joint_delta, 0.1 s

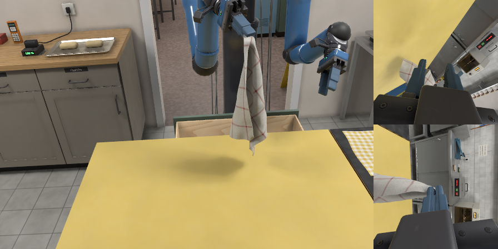R joints -9 29 134 17 -98 -93, 593 -68 1250, 81 43 -40, 38 15 91, 3. L joints 14 -6 134 32 -81 92, 513 203 1025, 75 -35 -56, 65 27 71, 34. Torso joints 681. Base. Camera 1492 -210 1547, -84 -4 -54, -1 100 -7

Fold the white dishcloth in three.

R496501501491498574502 B500500500
